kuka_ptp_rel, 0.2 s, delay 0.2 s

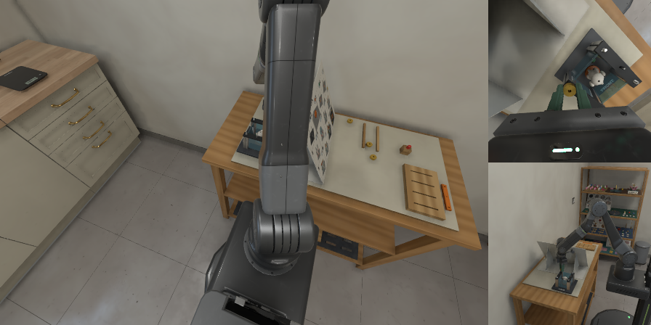R joints -23 42 92 0 46 160, 523 124 124, 0 0 -100, -68 73 0, 23. Torso joints 498. Base. Camera -101 26 728, 53 20 -82, 35 -94 0

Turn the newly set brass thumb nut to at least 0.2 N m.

PTP_REL {A1 -0.01, A2 -0.03, A3 0.03, A4 -0.01, A5 -0.07, A6 -19.58}
GRIP(38.3)
